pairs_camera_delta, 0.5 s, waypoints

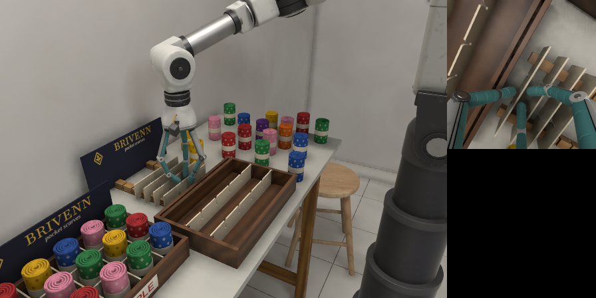R -101 73 905, 3 89 45, -86 -21 47, 21, tips 0 -17 200, 15 8 199, -14 8 200. Base. Camera 531, -2 -89 -46

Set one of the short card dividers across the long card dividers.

position x=+0 y=+8 z=+4 rotation rx=+0.3 ry=+0.3 rz=+0.5 grip=-2 thumb thumb_x=+0 thumb_y=+2 thumb_z=+0 index index_x=-2 index_y=-1 index_z=+0 middle middle_x=+2 middle_y=-1 middle_z=+0 | base forward=+0 left=+0 turn_left=+0.0
